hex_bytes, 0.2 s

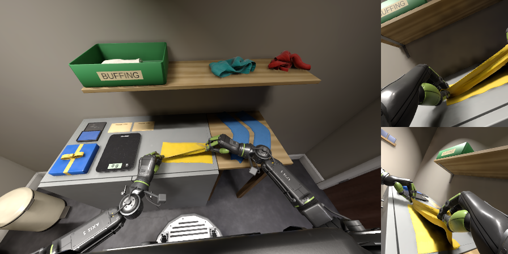R 85 518 324, -76 64 14, -55 -74 38, 0, tips 16 56 118, 25 50 123, 3 53 124, -13 50 121, -27 52 109. L -141 551 296, 25 67 70, 7 71 -70, 0, tips 15 -44 124, 22 -52 126, 2 -47 124, -13 -47 122, -28 -49 109. Base. Camera 1380, 0 74 67, 100 0 0

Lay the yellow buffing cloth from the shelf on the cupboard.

80D7BC826800800800FFF800800800800800800800800800800800800800800800800800800800800800FFF800800800800800800800800800800800800800800800800800800
